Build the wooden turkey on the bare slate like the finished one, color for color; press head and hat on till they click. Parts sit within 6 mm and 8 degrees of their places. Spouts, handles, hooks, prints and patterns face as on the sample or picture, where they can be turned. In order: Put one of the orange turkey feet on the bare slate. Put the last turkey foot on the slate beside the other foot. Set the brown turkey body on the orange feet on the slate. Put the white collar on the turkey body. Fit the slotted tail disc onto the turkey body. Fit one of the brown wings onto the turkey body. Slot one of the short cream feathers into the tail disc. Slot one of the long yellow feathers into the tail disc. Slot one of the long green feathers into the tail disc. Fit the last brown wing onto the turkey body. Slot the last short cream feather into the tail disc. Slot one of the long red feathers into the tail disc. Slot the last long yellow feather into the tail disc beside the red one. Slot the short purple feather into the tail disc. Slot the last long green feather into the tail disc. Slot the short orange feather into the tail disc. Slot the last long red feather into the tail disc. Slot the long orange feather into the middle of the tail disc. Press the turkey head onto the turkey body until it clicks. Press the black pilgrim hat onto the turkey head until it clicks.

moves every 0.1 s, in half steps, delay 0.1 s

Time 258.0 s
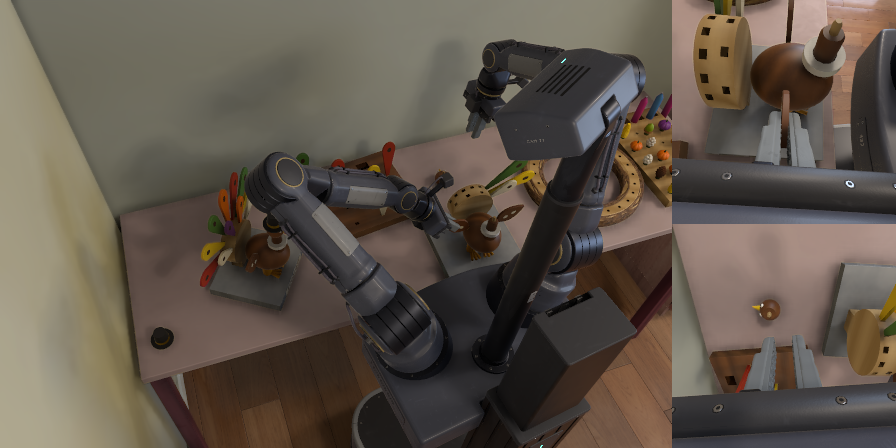C553 R588779536487599495541500409015e629687476 L573796475566573519528500404005e474712435

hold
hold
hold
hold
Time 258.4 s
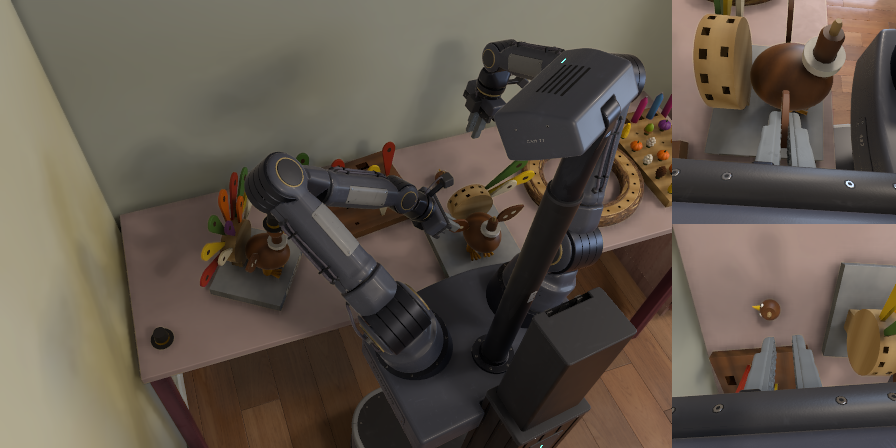C553 R588779536487599495541500409015e629687476 L573796475566573519528500404005e474712435

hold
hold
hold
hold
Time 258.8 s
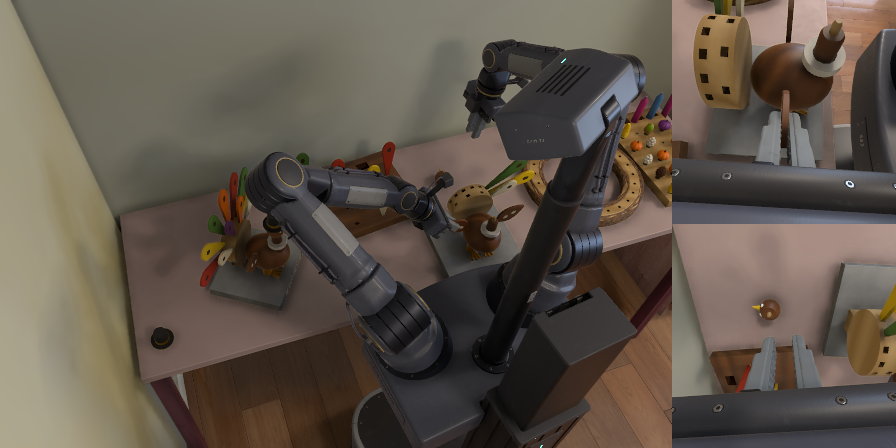C553 R588779536487599495541500409015e629687476 L573796475566573519528500404005e474712435

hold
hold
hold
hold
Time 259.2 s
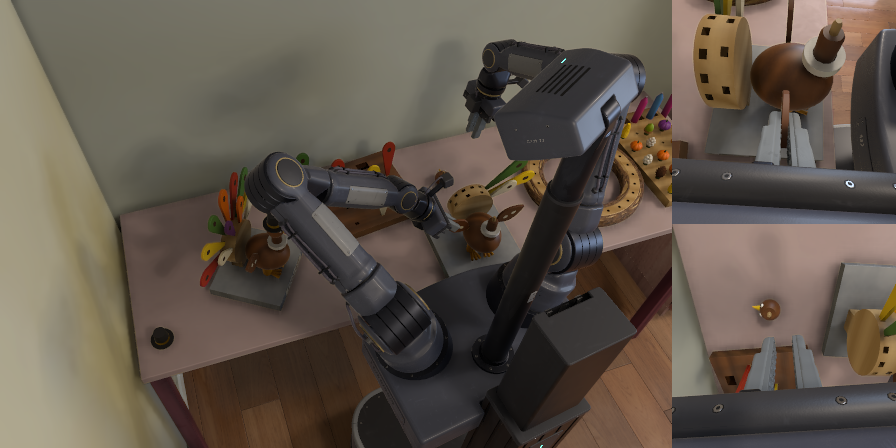C553 R588779536487599495541500409015e629687476 L573796475566573519528500404005e474712435

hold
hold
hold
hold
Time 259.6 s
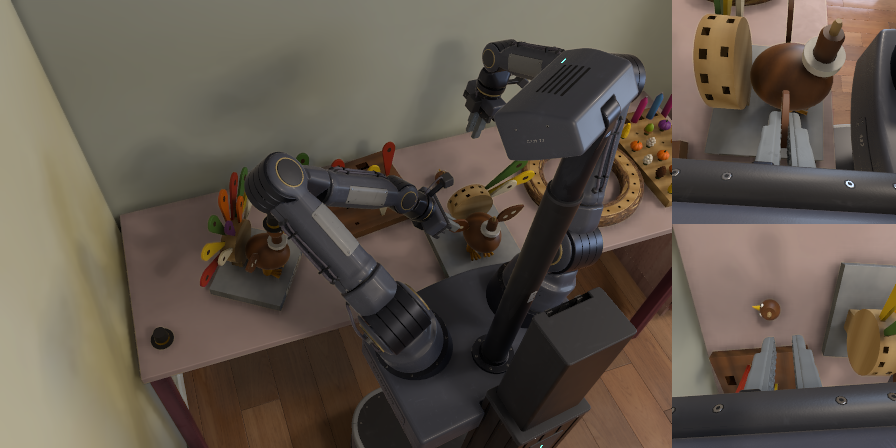C553 R588779536487599495541500409015e629687476 L573796475566573519528500404005e474712435

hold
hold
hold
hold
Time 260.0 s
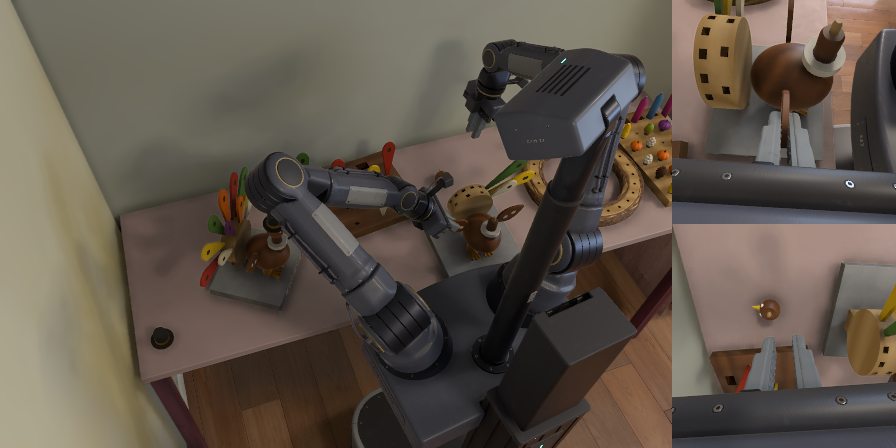C553 R588779536487599495541500409015e629687476 L573796475566573519528500404005e474712435

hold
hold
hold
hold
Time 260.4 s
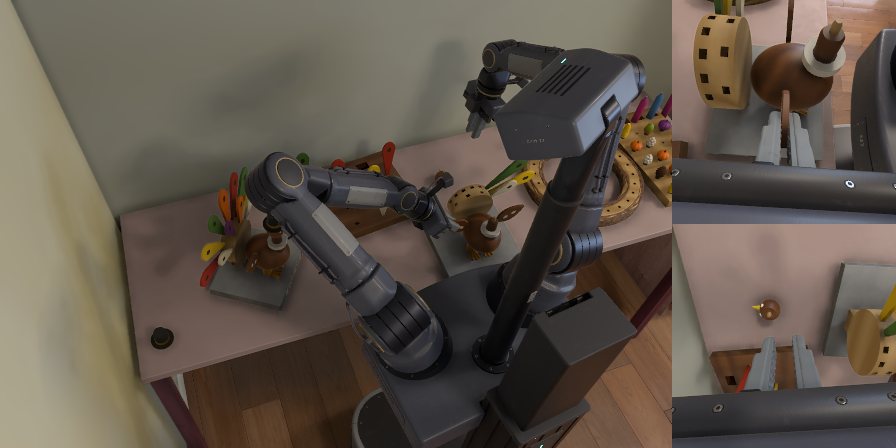C553 R588779536487599495541500409015e629687476 L573796475566573519528500404005e474712435

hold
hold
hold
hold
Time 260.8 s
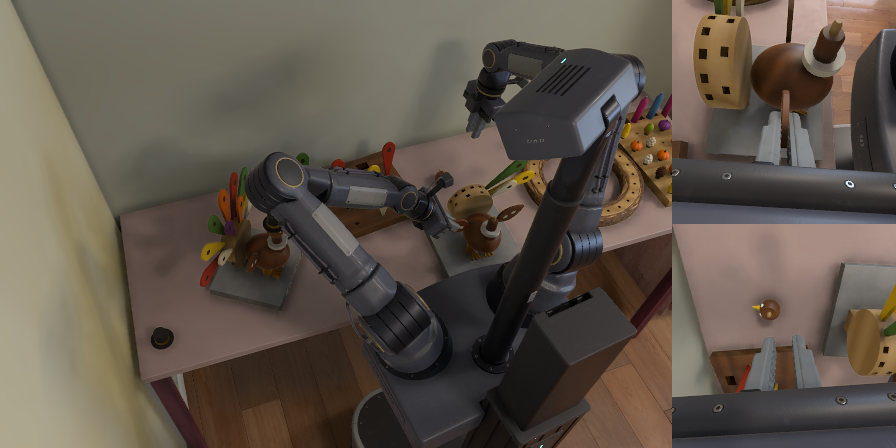C553 R588779536487599495541500409015e629687476 L573796475566573519528500404005e474712435

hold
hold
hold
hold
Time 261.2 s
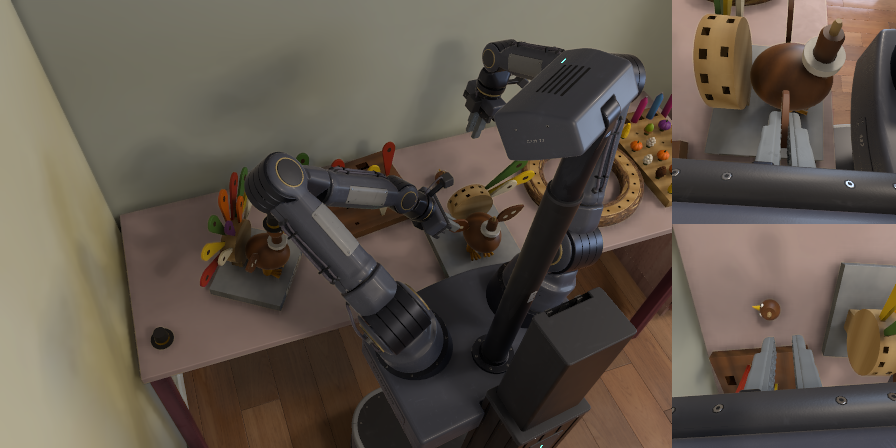C553 R588779536487599495541500409015e629687476 L573796475566573519528500404005e474712435

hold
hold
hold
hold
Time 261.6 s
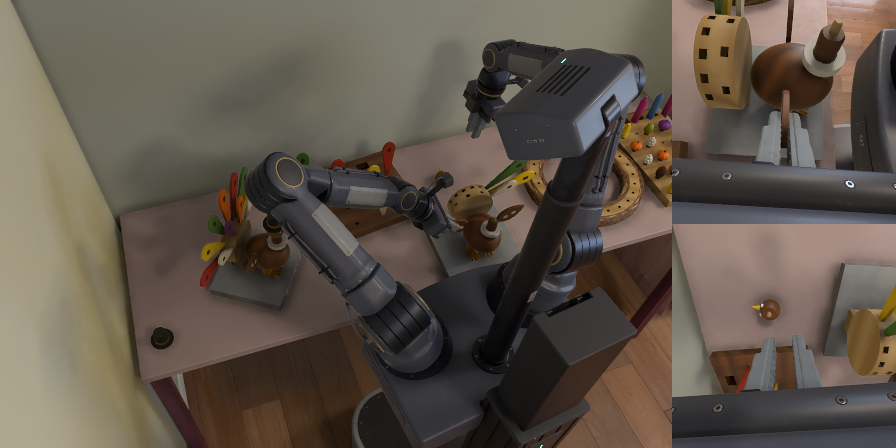C553 R588779536487599495541500409015e629687476 L573796475566573519528500404005e474712435

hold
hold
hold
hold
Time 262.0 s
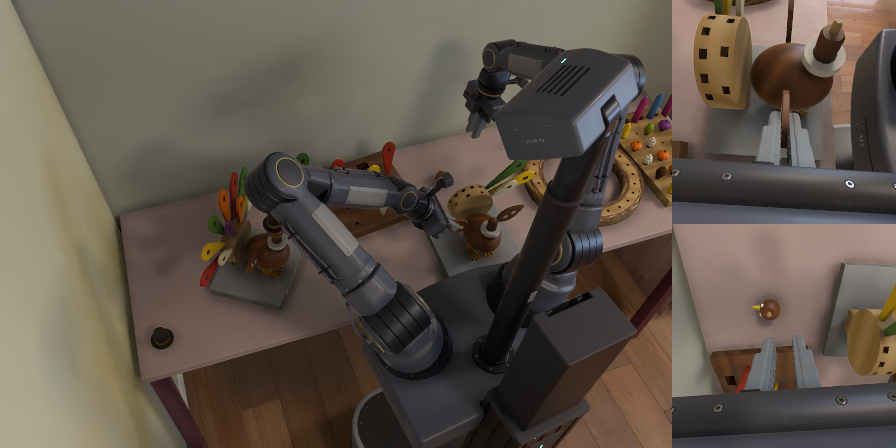C553 R588779536487599495541500409015e629687476 L573796475566573519527500404005e474712435

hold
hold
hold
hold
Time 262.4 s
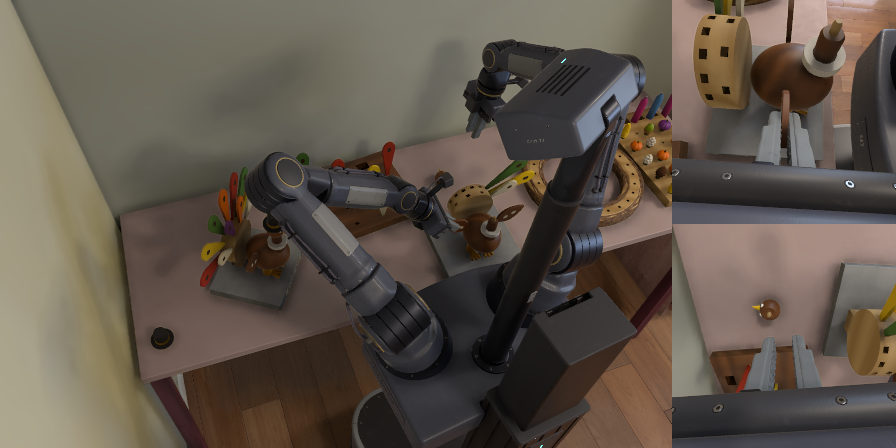C553 R588779536487599495541500409015e629687476 L573796475566573519528500404005e474712435

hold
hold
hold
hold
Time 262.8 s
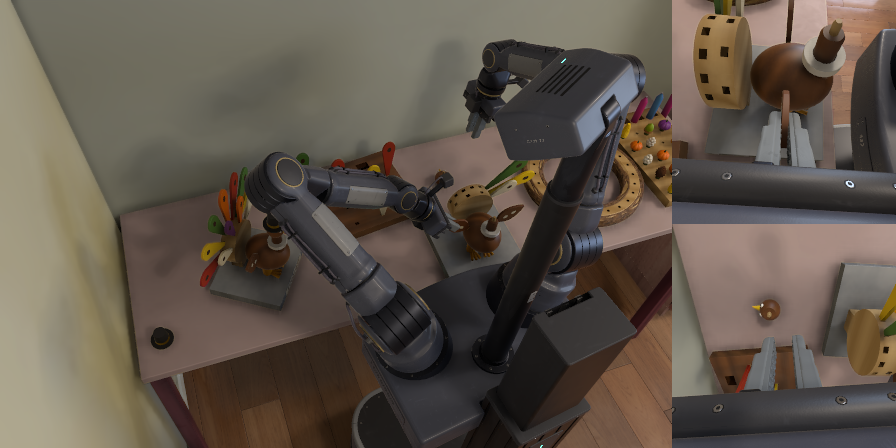C553 R588779536487599495541500409015e629687476 L573796475566573519527500404005e474712435

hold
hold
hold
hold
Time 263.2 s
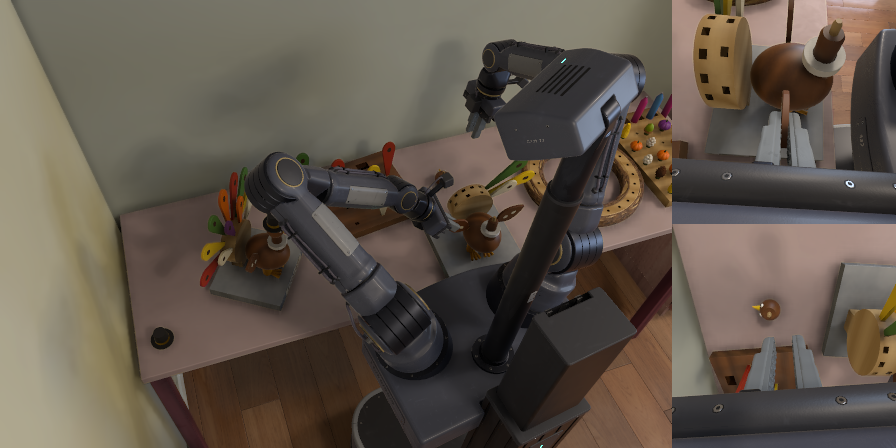C553 R588779536487599495541500409015e629687476 L573796475566573519527500404005e474712435

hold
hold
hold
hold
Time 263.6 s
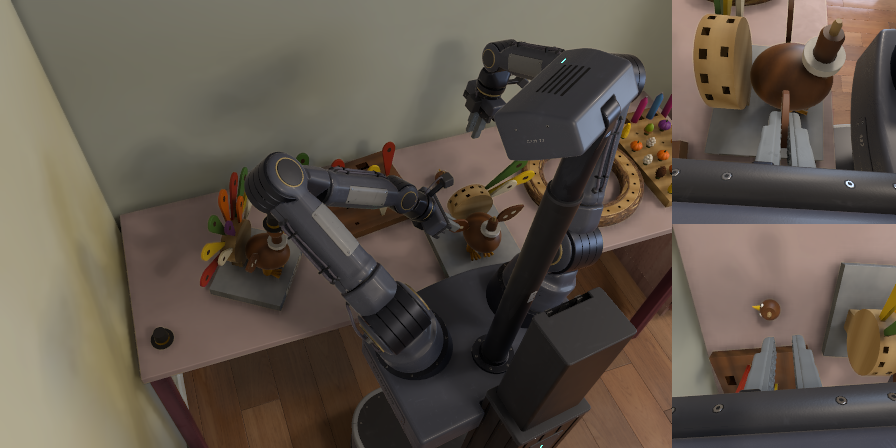C553 R588779536487599495541500409015e629687476 L573796475566573519527500404005e474712435

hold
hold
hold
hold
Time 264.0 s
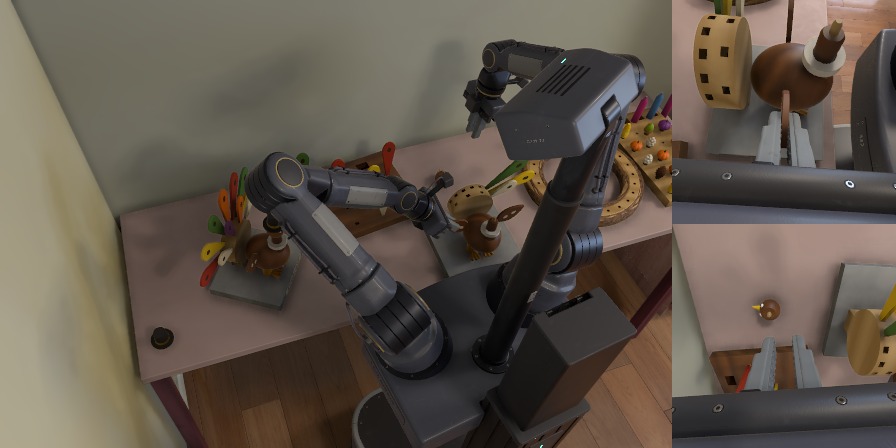C553 R588779536487599495541500409015e629687476 L573796475566573519527500404005e474712435

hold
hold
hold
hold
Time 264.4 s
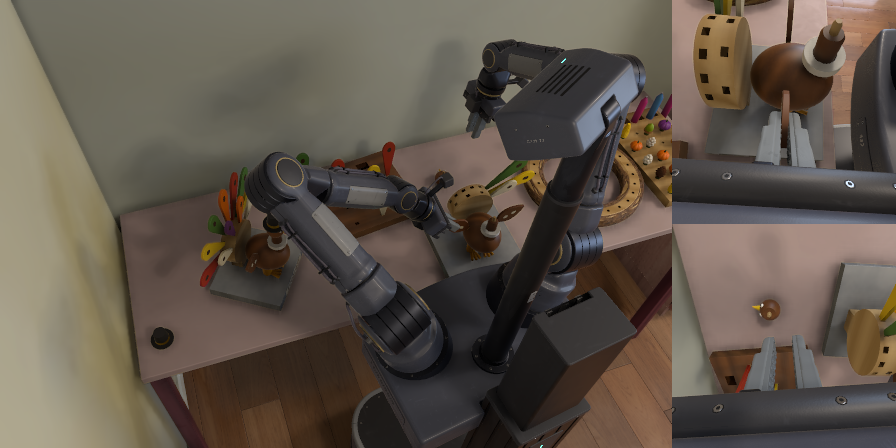C553 R588779536487599495541500409015e629687476 L573796475566573519527500404005e474712435

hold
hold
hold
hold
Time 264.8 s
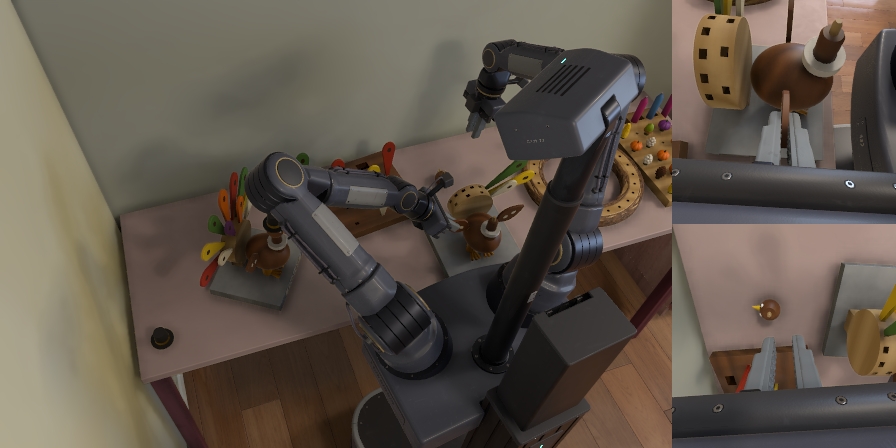C553 R588779536487599495541500409015e629687476 L573796475566573519527500404005e474712435

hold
L501498498500500500510
hold
hold
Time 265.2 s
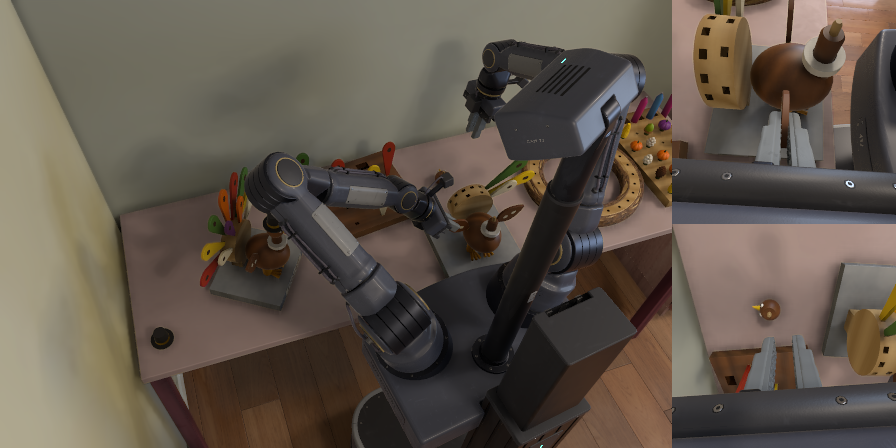C553 R588779536487599495541500409015e629687476 L573796475566573519528500404005e474712435

hold
hold
hold
hold
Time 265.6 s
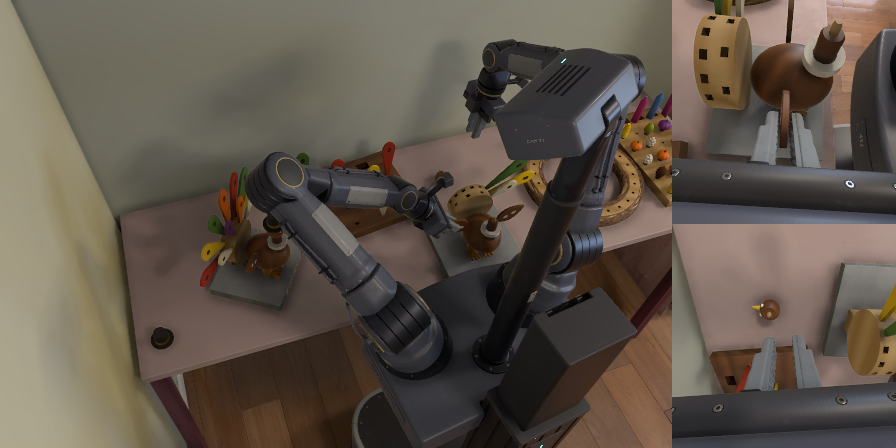C553 R588779536487599495541500409015e629687476 L573796475566573519528500404015e474712435

hold
hold
L493492495
L486484493
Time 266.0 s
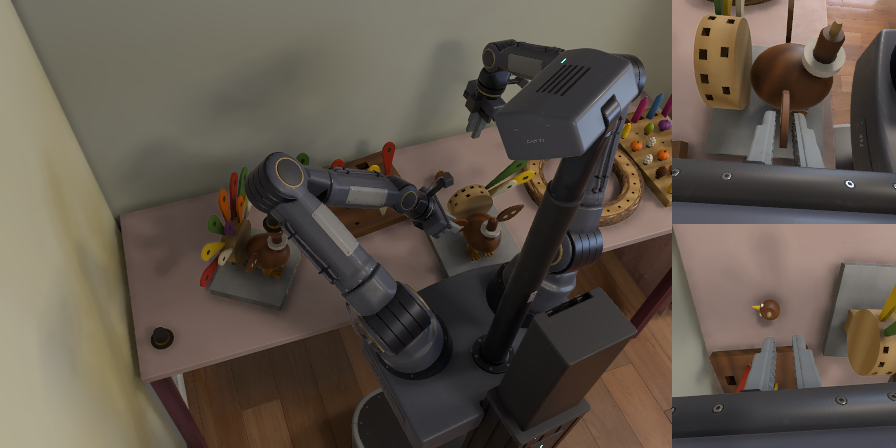C553 R588779536487599495541500409015e629687476 L572795475566573519528500404015e473712434

L474472491
L463462491499500502508
L454466503497498509500
L449478518494496517500
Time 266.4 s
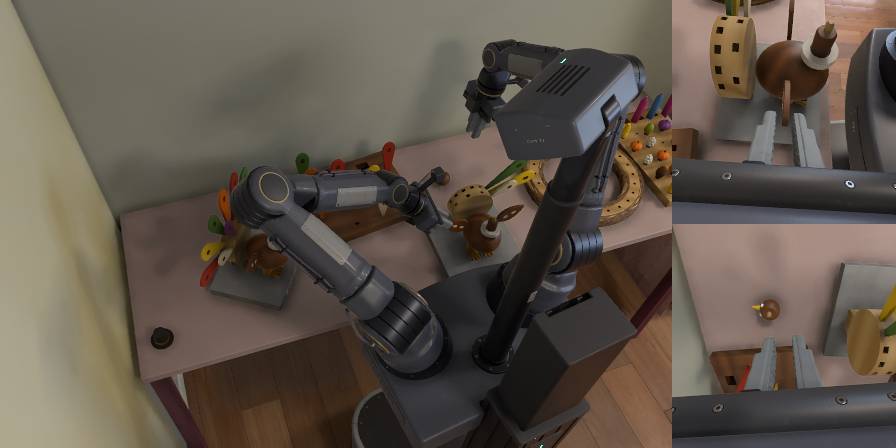C553 R588779536487599495541500409015e629687476 L564788474563575519528500404015e468711425

L448490535491494525500e511482493
L446500545488492530500
L449508548487492531500
L451510549487492531500
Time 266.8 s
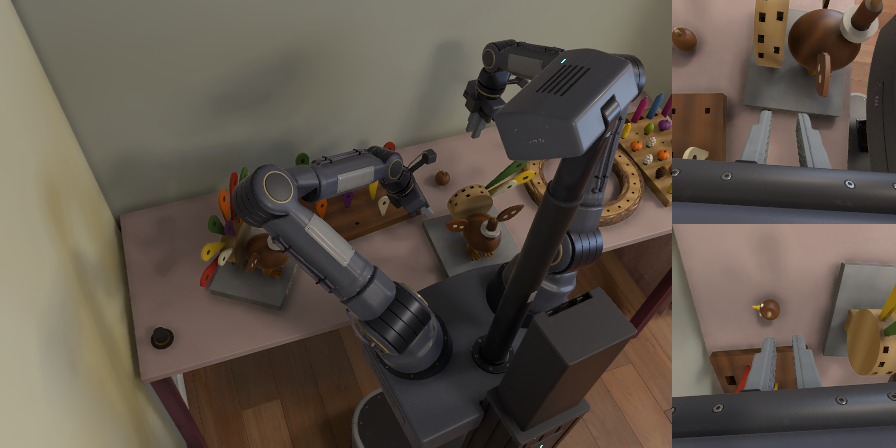C553 R588779536487599495541500409015e629687476 L552788484545588514533498406023e472707426

L453510549489492532500e534492542
L453512549489492532500e533500545
L451512549489492532500e537502547
L451512549489492532500e538504549
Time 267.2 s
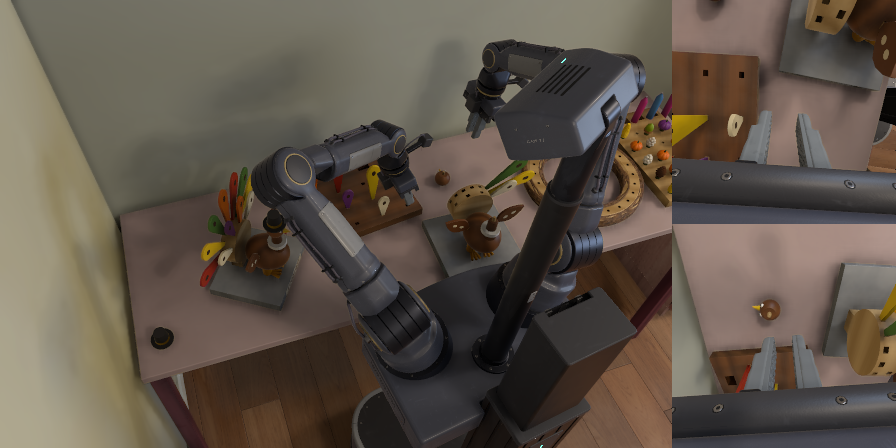C553 R588779536487599495541500409015e629687476 L542791495523597508539498408023e480706436

L454512545489492530500e536510549
L460516541491492526500
L470520530493494521500
L481524519495496513500
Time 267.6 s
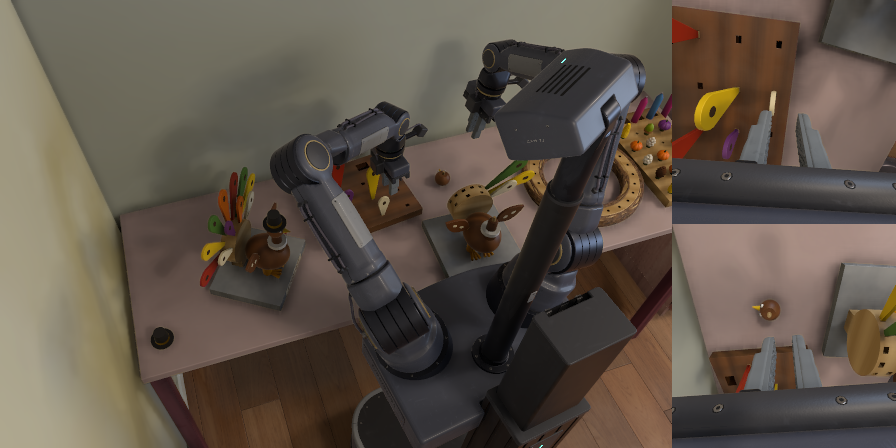C553 R588779536487599495541500409015e629687476 L533795504503600501545499411023e487709445

L492524506
L496520499499500502500
L499510497
L501502498
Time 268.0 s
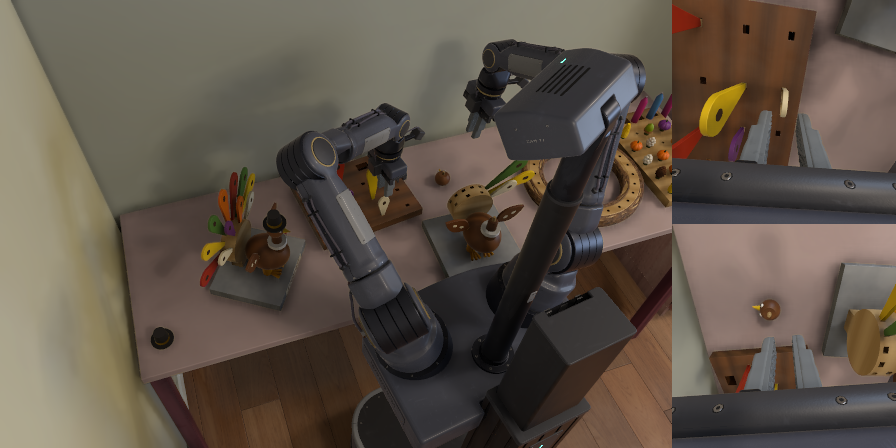C553 R588779536487599495541500409015e629687476 L532799505500600499545499411023e488710448

hold
hold
hold
hold
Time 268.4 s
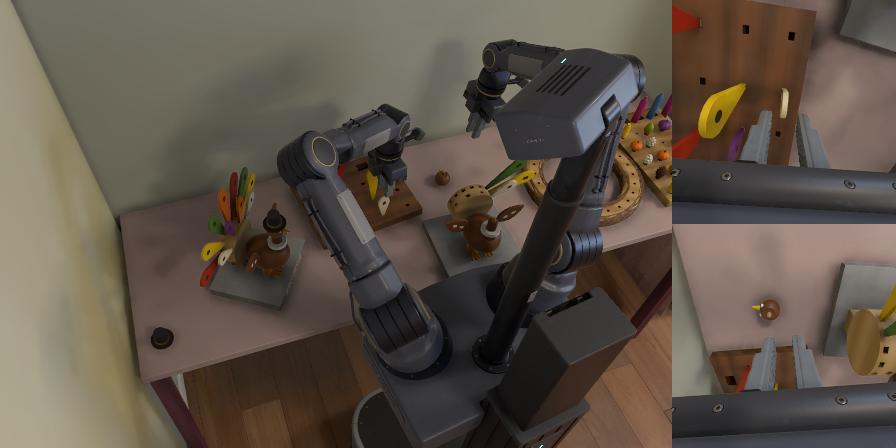C553 R588779536487599495541500409015e629687476 L532799505500600500545500411023e488710448

hold
hold
hold
hold
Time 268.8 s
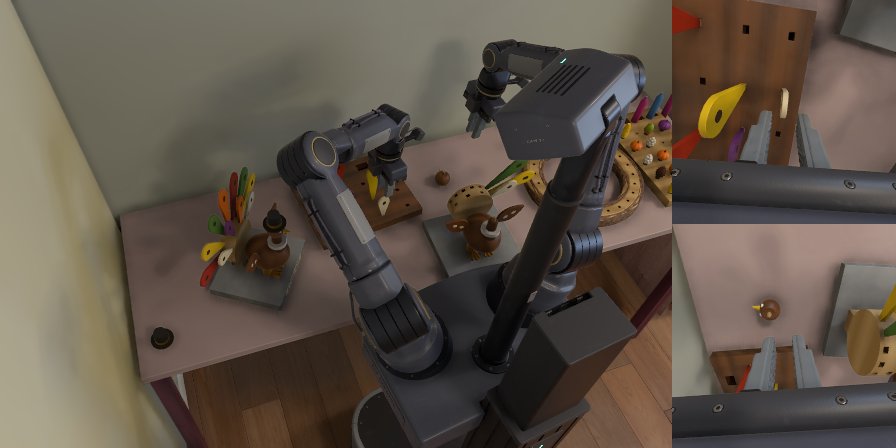C553 R588779536487599495541500409015e629687476 L532799505500600500545500411023e488710448

hold
hold
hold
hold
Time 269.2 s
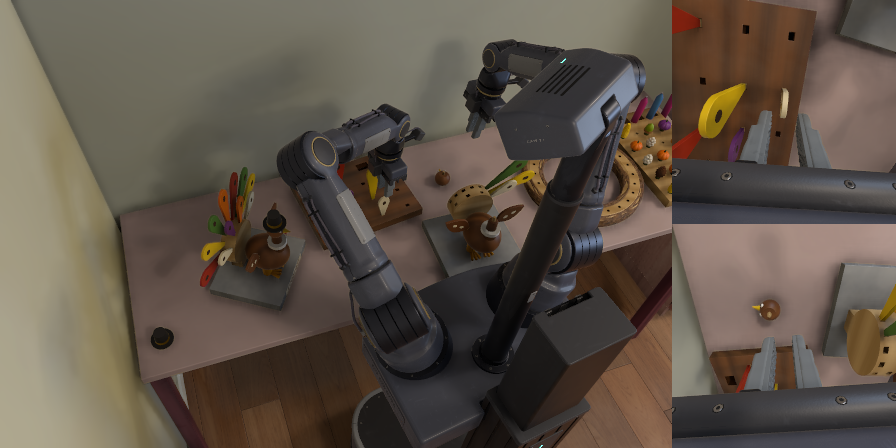C553 R588779536487599495541500409015e629687476 L532799505500600500545500411023e488710448

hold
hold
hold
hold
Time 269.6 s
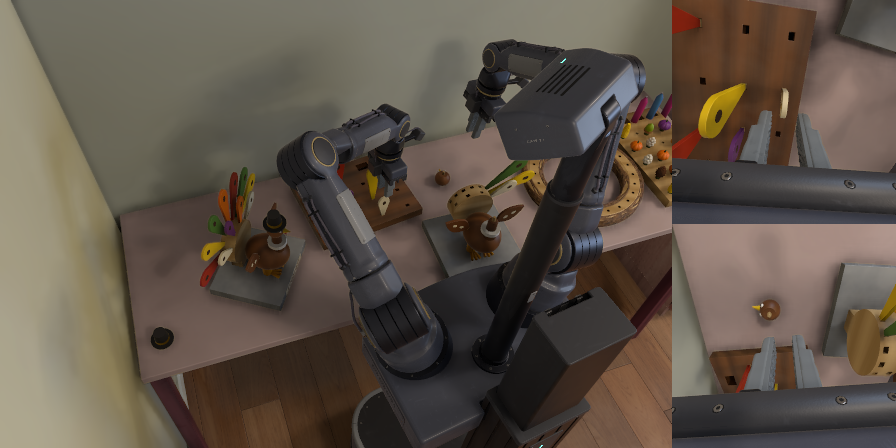C553 R588779536487599495541500409015e629687476 L532799505500600500545500411023e488710448

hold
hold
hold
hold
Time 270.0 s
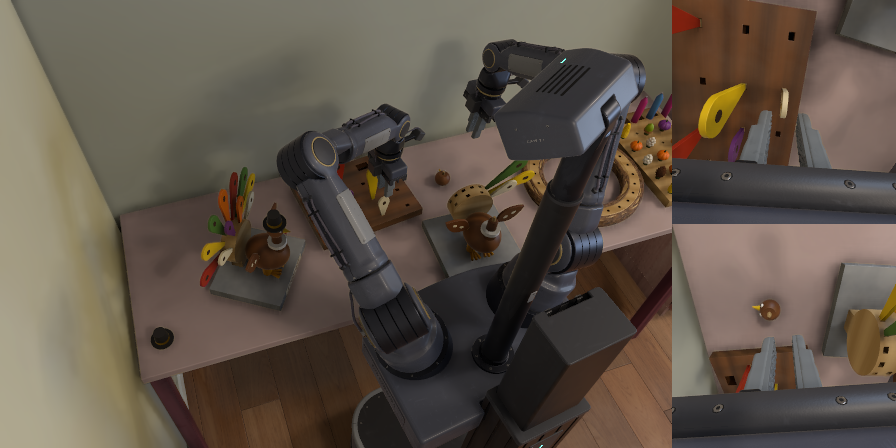C553 R588779536487599495541500409015e629687476 L532799505500600500545500411023e488710448

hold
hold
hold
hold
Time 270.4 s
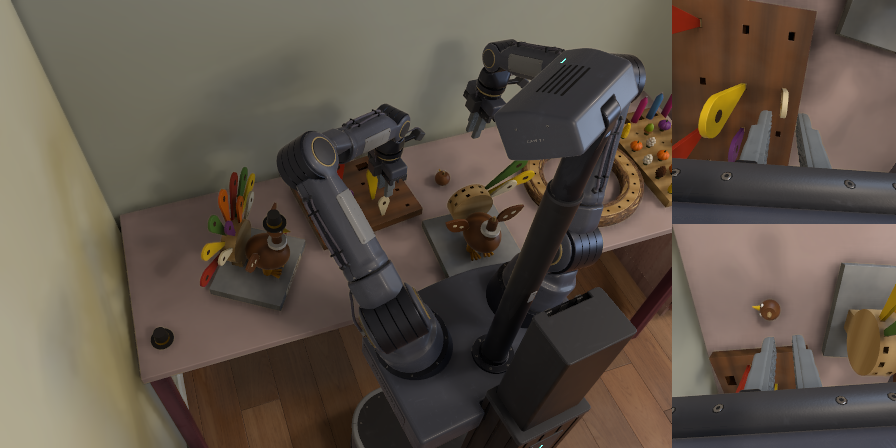C553 R588779536487599495541500409015e629687476 L532799505500600500545500411023e488710448

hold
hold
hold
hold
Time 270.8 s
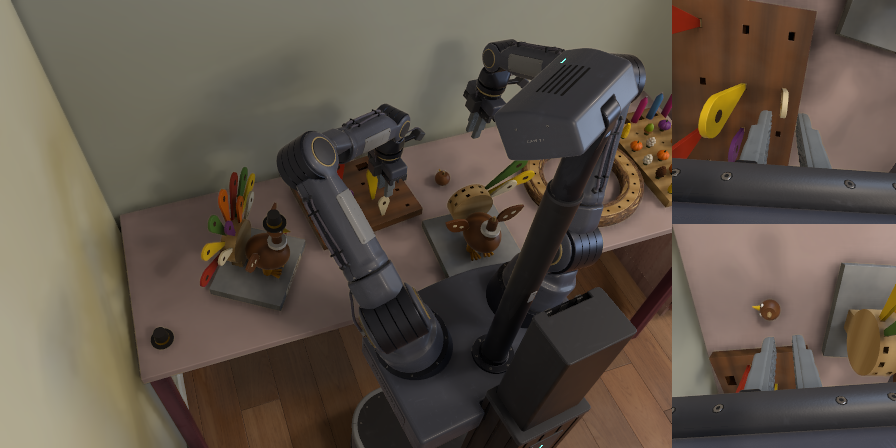C553 R588779536487599495541500409015e629687476 L532799505500600500545500411023e488710448

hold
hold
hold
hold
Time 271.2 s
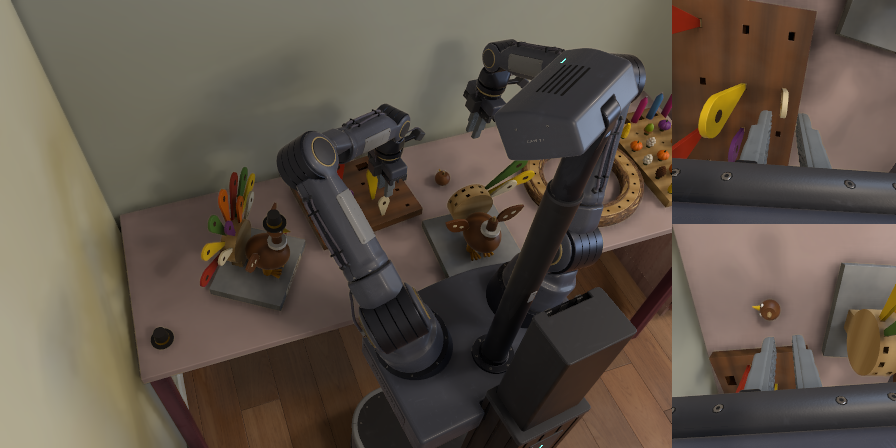C553 R588779536487599495541500409015e629687476 L532799505500600500545500411023e488710448

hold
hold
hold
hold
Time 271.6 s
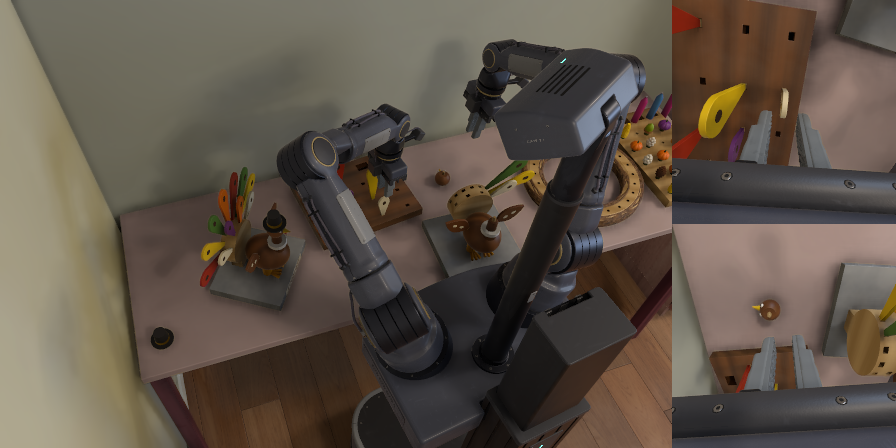C553 R588779536487599495541500409015e629687476 L532799505500600500545500411023e488710448

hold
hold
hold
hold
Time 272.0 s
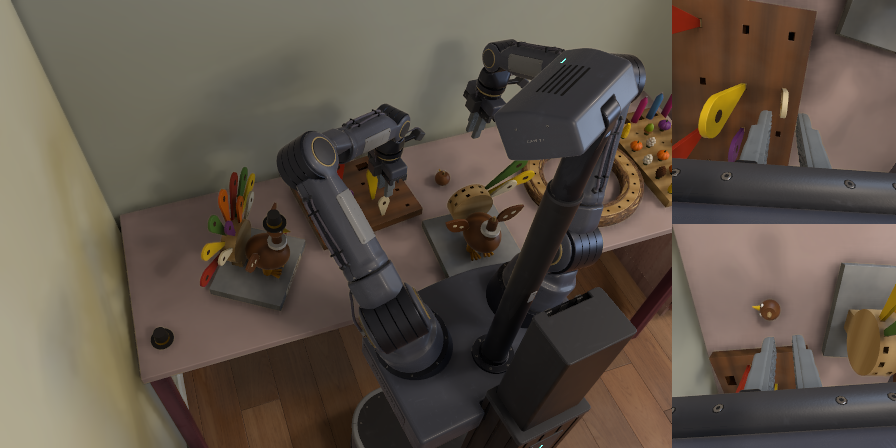C553 R588779536487599495541500409015e629687476 L532799505500600500545500411023e488710448

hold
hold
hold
L501506498
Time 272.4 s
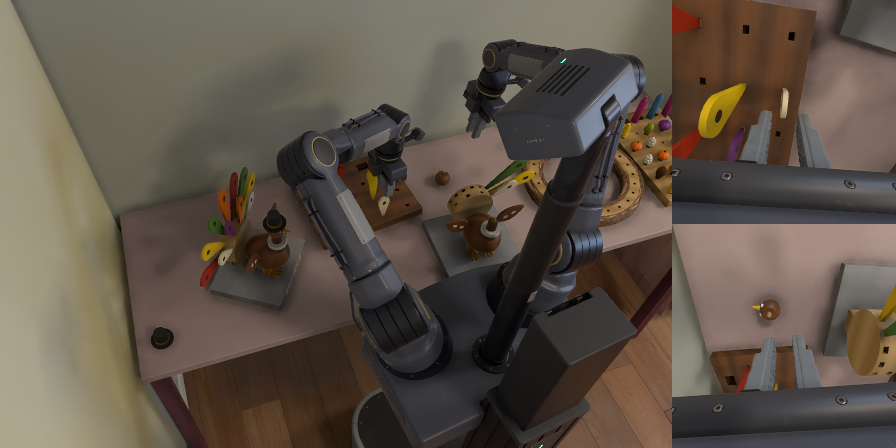C553 R588779536487599495541500409015e629687476 L532799505500600500545500411023e488710448

L501514498502502501500
L499526497502504501500
L499534497500504500500
L501540498e494524517
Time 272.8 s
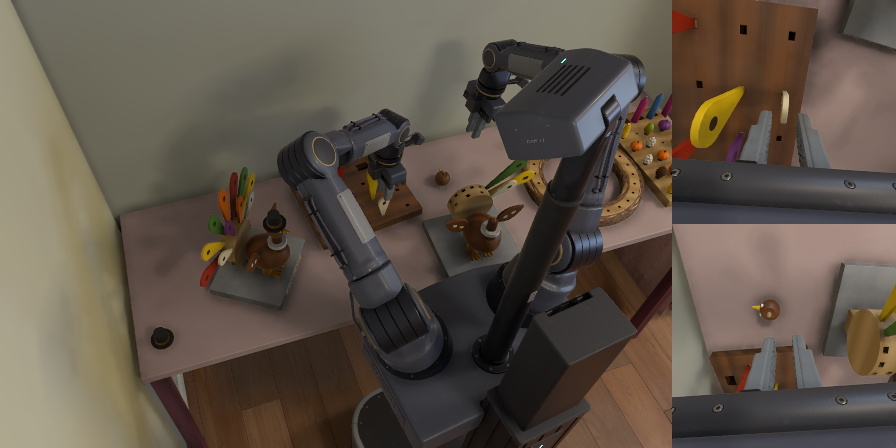C553 R588779536487599495541500409015e629687476 L532805505500600500543500410023e488712449

L501536498500504500500e493524514
L499528497
L499518497
L499508497
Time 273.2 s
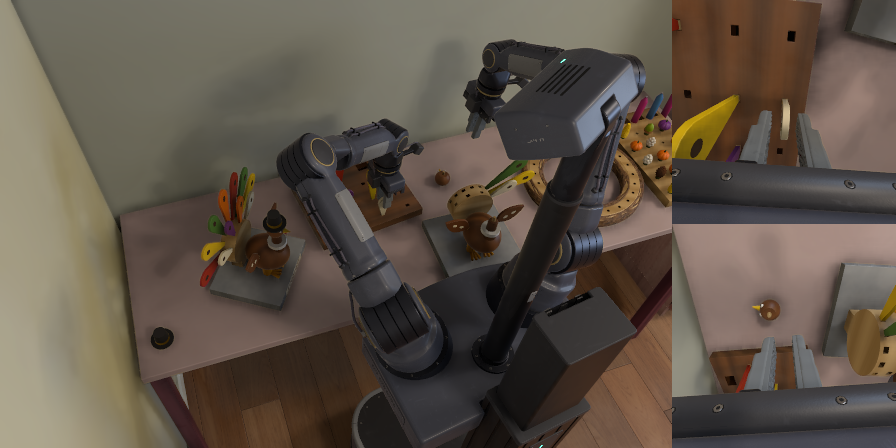C553 R588779536487599495541500409015e629687476 L532811505500600500542500409023e488716452

L501502498
hold
L501498498500500500476
hold
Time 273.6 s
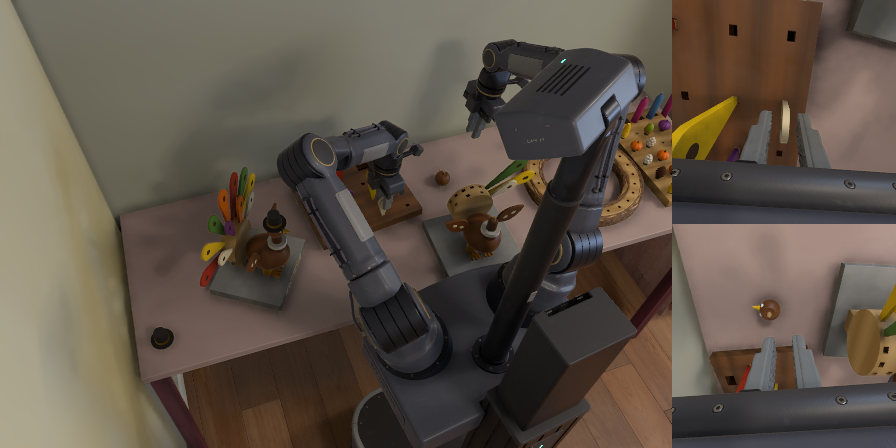C553 R588779536487599495541500409015e629687476 L532812505500600500542500409023e488716452

hold
hold
hold
hold
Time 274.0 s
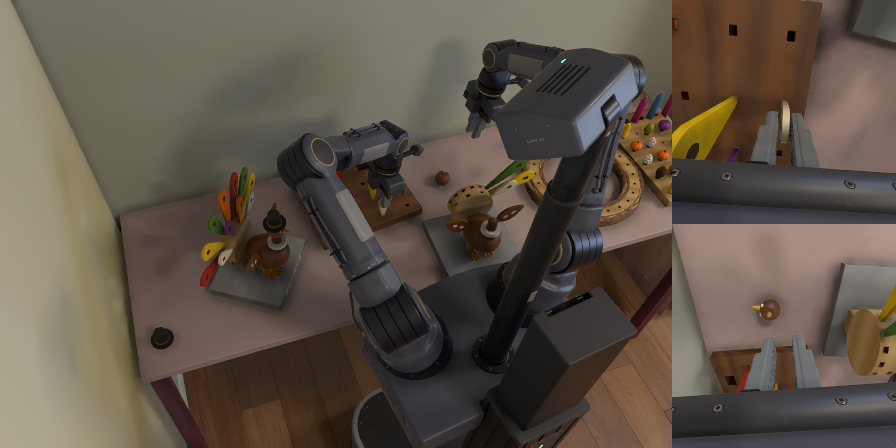C553 R588779536487599495541500409015e629687476 L532812505500600500542500409006e488716452

hold
hold
L499496497
L499488497
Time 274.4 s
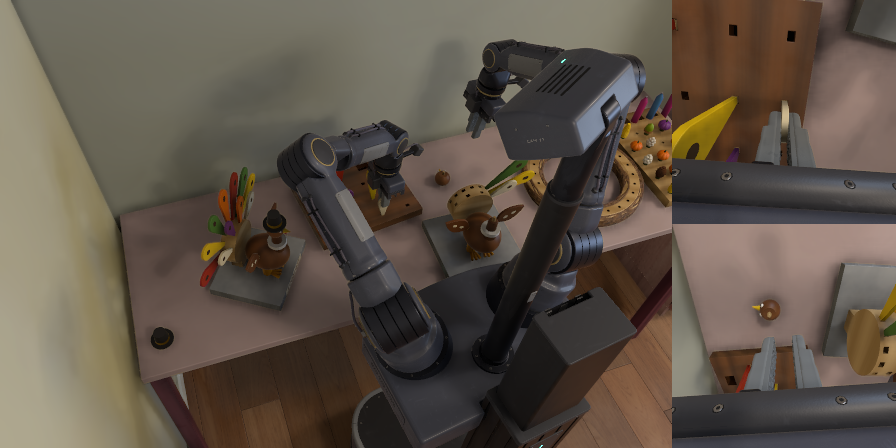C553 R588779536487599495541500409015e629687476 L532811505500600500542500409005e488716452

L501478498
L503458497503500499500
L504444495503502497500
L508446490504502489500
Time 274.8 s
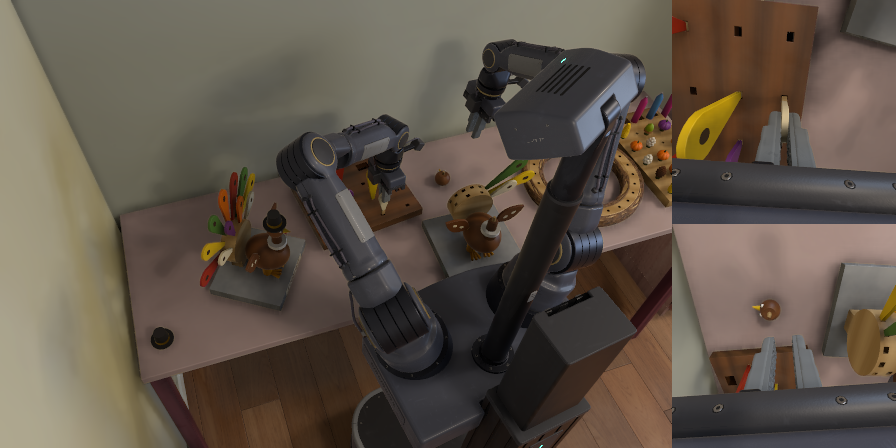C553 R588779536487599495541500409015e629687476 L532803505501600501541501409005e488712448

L514458484507502479500e468490465
L520466479509504474500e457498459
L523474476511504470500
L526478475512504466500
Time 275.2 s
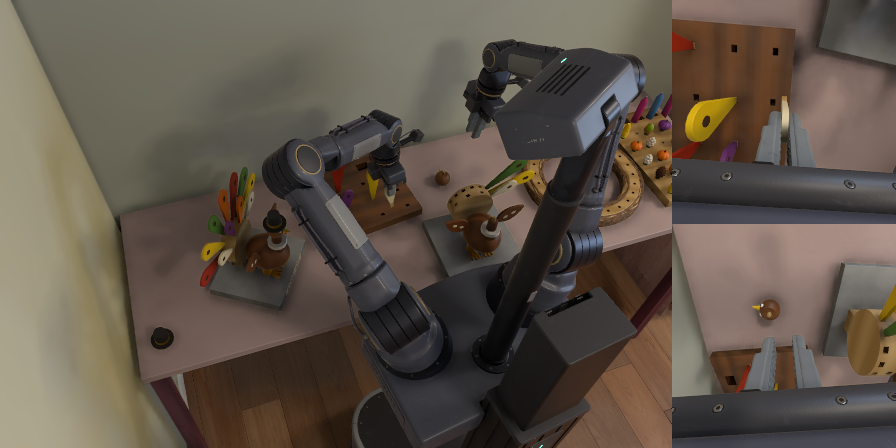C553 R588779536487599495541500409015e629687476 L537795501520598507539499408005e479710439

L526480475512506466500
L526482475514506467500
L526482475514504467500
L526480475512504466500e449536463
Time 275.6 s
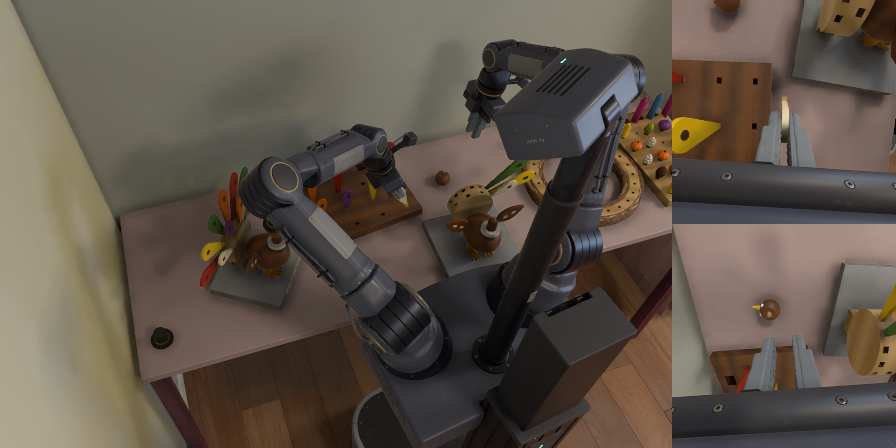C553 R588779536487599495541500409015e629687476 L542791496544589515535499406005e470712430

L526480473512504466500e449546465
L524480474511504468500
L524480474512504466500
L526480475512506466500
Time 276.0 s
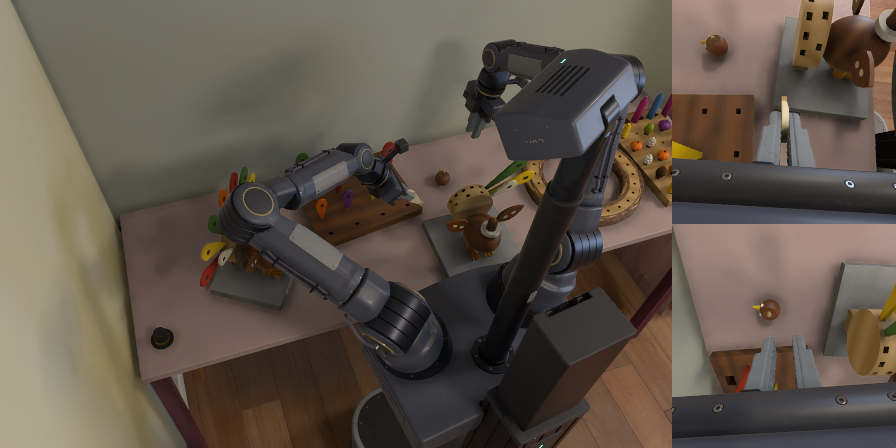C553 R588779536487599495541500409015e629687476 L547787491566573521532498405005e459723422

L526480475513506469500
L529484478512504470500
L529490483509502475500
L533498490506502483500
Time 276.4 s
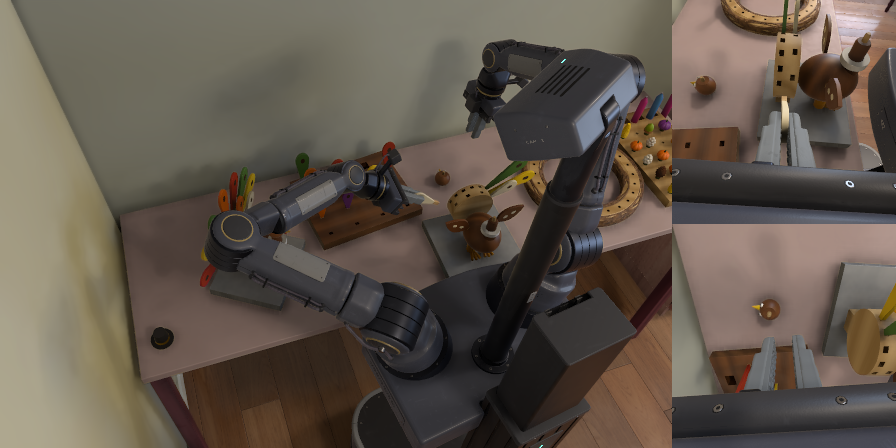C553 R588779536487599495541500409015e629687476 L553784486580554524529500404005e452736418

L534508499504502489500e500536525
L533512503e503526529
L522510503
L510506501
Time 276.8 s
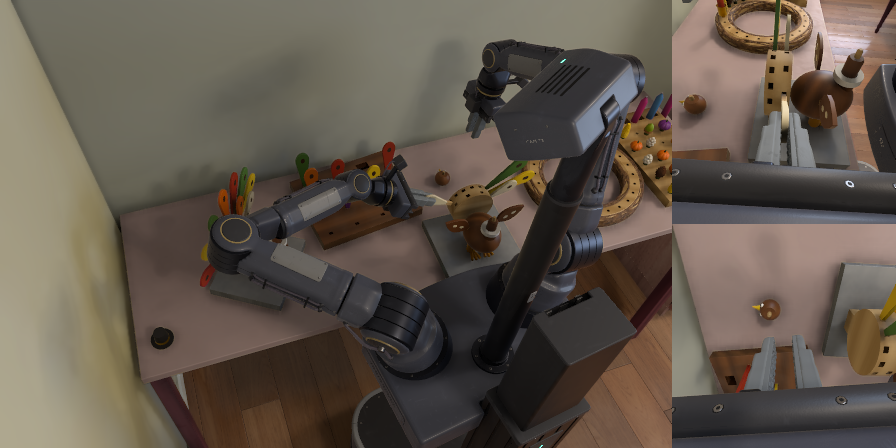C553 R588779536487599495541500409015e629687476 L560786487583550524528500404005e452741423

hold
hold
hold
hold
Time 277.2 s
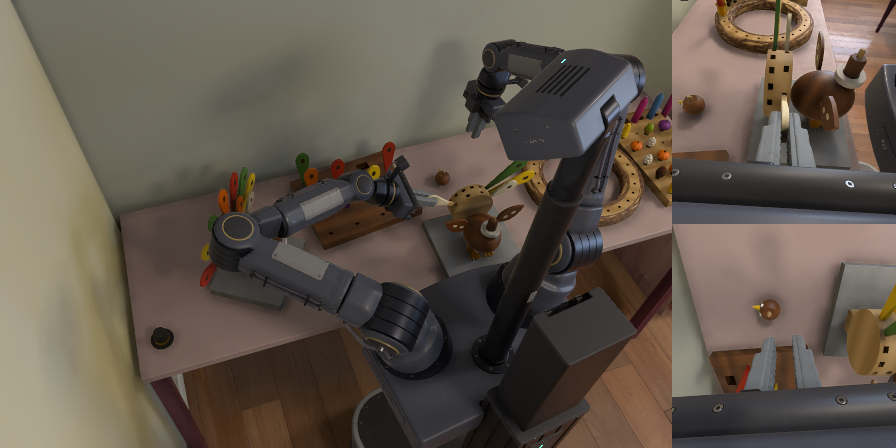C553 R588779536487599495541500409015e629687476 L560786487583550524528500404005e453741423

hold
hold
hold
hold
